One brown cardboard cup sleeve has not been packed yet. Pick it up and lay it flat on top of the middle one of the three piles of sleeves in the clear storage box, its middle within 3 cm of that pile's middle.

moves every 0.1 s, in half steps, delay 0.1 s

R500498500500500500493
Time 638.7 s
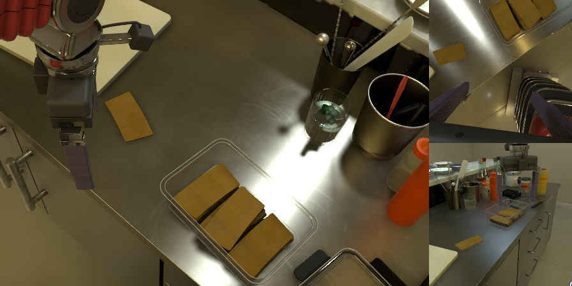C555 R470654355500600500509500400128

R500500507500494500500
R502502518500482500485
R504506531500468500500
R506510542500458500478
R507516551500450500500
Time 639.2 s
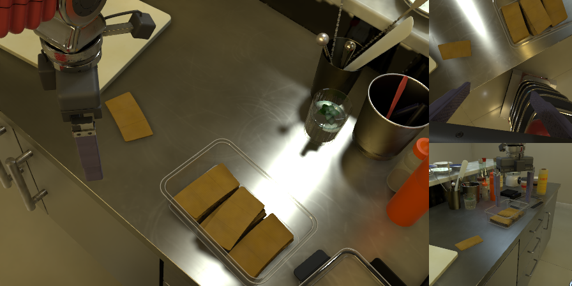C555 R471655359500600500524500403119

R507516555500444500484
R507518558500440500500
R507518558502438499492
R508520557502440499500
R508522557502440499493
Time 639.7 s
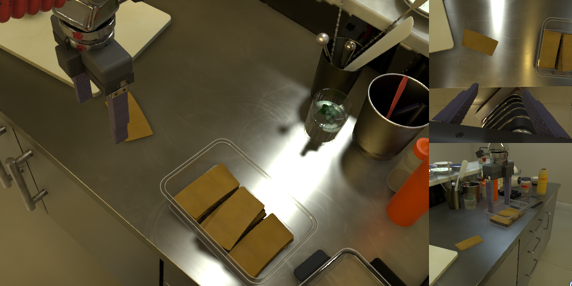C555 R473660373500600500569500428090

R508524557500440500500
R507524555500440500492
R507528555500440500500
R506530553502440499500
R507532551503440501500
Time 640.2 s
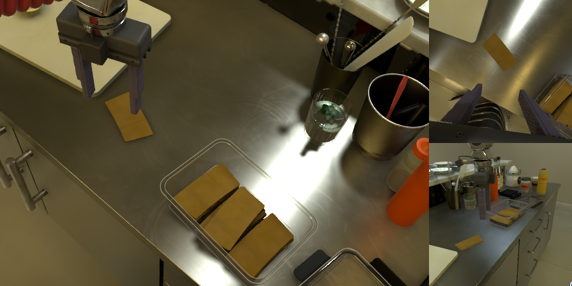C555 R474668388500600499596500473075

R507534551503440501500
R507540548500440500500
R505542544502440499500
R505542537502444499500
R504540531502448499500
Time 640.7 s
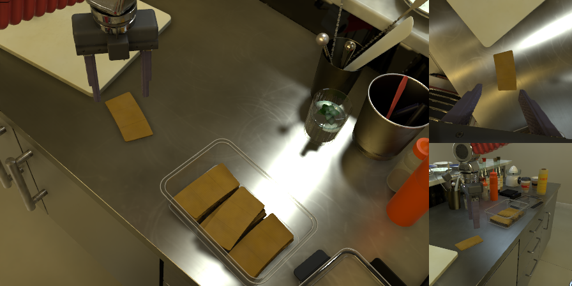C555 R476678400500600500596501527075

R502538525500462500500
R502532518500480500500
R502522511502492499500
R501510504
hold
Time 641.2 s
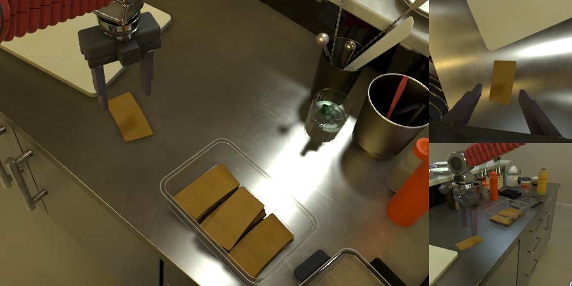C555 R477686405500600500587500549075

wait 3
R500496500
hold
R500496500
hold
hold
R500514500
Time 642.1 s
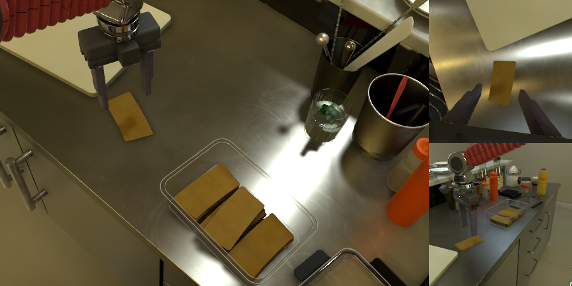C555 R477686405500600500588500548075

R501532502
R502552503
R502560503
R501558502
R501544502500502500500
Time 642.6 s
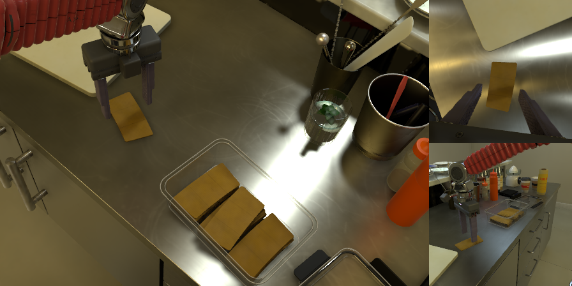C555 R477694405500600500588500548075

R501530502
R501518502500500500500
R500508500
hold
hold
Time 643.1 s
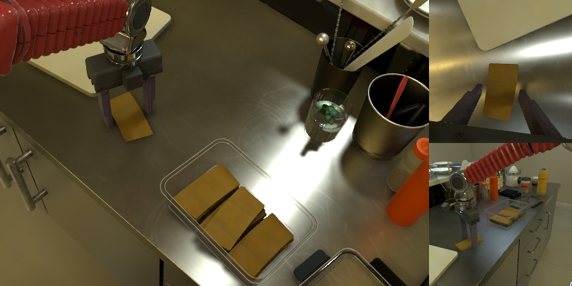C555 R477703406500600500588500548075

R499506498500500500479
hold
hold
hold
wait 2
R501494497500502500500
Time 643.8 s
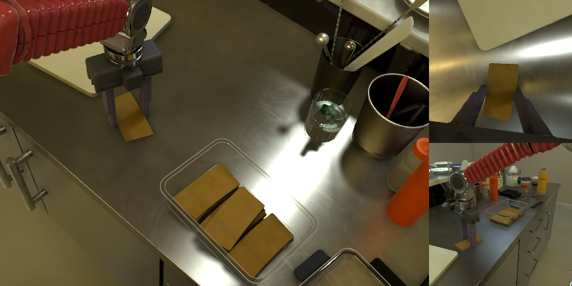C555 R478703406500600500588500548058

R502476496500504500496
R510448486500514500500
R523428473500528500500
R541422456500540500500
R554430440498546501500
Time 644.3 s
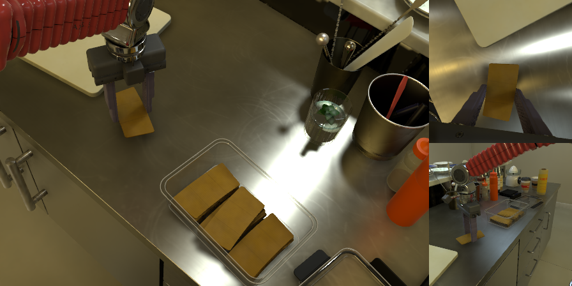C555 R480694403500600500592500539057

R565442428498548501500
R570454421498548501500
R573466418499548498500
R575474417499548498500
R577480416499550498500
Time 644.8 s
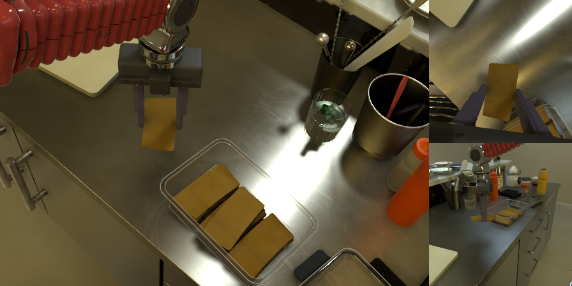C555 R497681385499600500600501497057

R577484416498550501500
R575490415498548501500
R575496415499548498500
R575498417499546498500
R571502422499544498500
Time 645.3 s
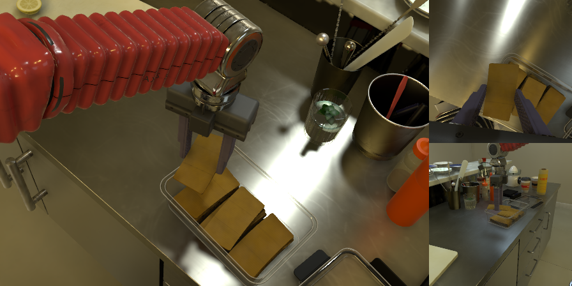C555 R516678364499600500589501455057

R560504434500538500500
R545506449500530500500
R530504469499520498500
R513500484
hold
